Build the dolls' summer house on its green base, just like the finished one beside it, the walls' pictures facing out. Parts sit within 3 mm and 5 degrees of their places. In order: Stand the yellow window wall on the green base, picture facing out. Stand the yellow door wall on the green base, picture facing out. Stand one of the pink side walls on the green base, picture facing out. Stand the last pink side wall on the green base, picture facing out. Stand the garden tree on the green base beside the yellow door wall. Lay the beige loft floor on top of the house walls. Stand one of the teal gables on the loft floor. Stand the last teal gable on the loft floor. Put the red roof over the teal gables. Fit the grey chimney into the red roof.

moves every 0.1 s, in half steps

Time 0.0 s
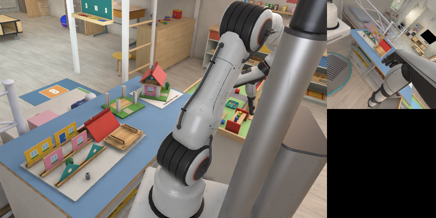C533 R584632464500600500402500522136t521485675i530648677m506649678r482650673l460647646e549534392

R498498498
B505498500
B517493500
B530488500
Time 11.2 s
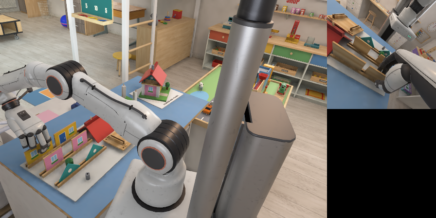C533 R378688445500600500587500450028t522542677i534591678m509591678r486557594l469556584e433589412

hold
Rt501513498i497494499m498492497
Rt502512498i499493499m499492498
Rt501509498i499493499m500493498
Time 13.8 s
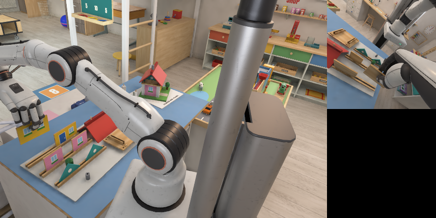C533 R378658445500600500587501450000t524560675i531582677m506580675r486557594l469556584e437576410

hold
R502498500
B499498500
B497492500
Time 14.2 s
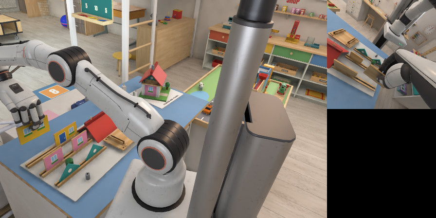C533 R378658445500600500587500450000t524560675i531582677m506580675r486557594l469556584e437577410

B494483500
B491474500
B487467500
B485460500
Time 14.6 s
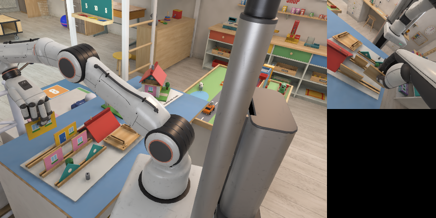C533 R384658454500600501587500450000t524560675i531582677m506580675r486557594l469556584e443577419

B483453500
B481447500
B478441500
B477438500
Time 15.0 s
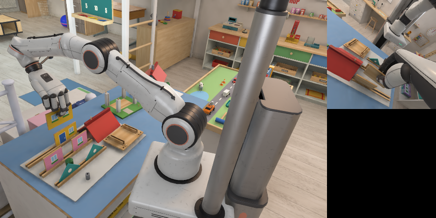C533 R395658471500600501587500450000t524560675i531582677m506580675r486557594l469556584e456577440

B477437500
B477436500
B477436500
B477436500
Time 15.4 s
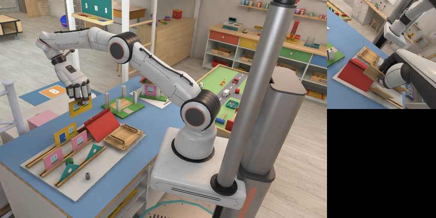C533 R412658499500600500587500450000t524560675i531582677m506580675r486557594l469556584e472577465

B477438500
B479442500
B480446500
B482452500
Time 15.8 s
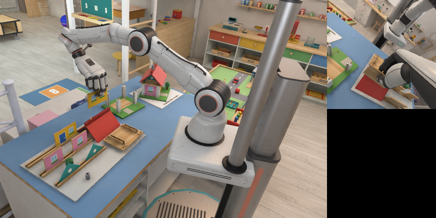C533 R427658523500600500587500450000t524560675i531582677m506580675r486557594l469556584e487577488

B485460500
B488467500
B491475500
B494483500
